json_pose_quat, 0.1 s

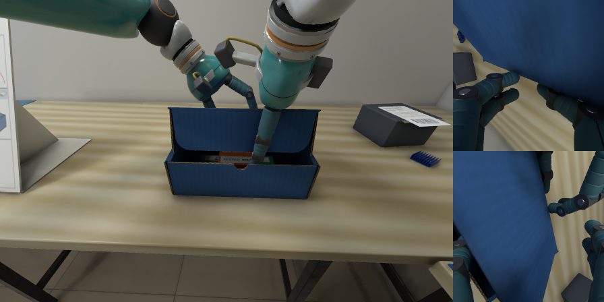R 482 -67 912, 54 -1 -84, 81 -26 52, 126, tips 0 -74 146, 12 74 147, -12 74 146. L 564 -37 880, -3 -66 -75, 3 75 -66, 21, tips 0 19 146, 12 -19 147, -12 -19 147. Base. Head 0 34. Camera 196 0 1047, 82 0 -57, 0 -100 0
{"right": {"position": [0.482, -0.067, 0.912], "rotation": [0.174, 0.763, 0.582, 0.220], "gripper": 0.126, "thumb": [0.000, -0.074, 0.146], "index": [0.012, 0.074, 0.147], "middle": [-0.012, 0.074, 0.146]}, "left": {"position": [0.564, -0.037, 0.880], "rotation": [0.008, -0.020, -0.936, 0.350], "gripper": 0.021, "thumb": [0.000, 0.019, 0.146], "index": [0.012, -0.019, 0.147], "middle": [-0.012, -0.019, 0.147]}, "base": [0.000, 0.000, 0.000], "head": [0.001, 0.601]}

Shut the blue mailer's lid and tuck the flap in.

{"right": {"position": [0.483, -0.067, 0.913], "rotation": [0.175, 0.763, 0.581, 0.221], "thumb": [0.000, -0.073, 0.146]}, "left": {"position": [0.564, -0.031, 0.886], "rotation": [0.010, -0.024, -0.938, 0.344], "gripper": 0.012, "thumb": [0.000, 0.014, 0.146], "index": [0.012, -0.016, 0.146], "middle": [-0.012, -0.013, 0.147]}, "head": [0.004, 0.601]}
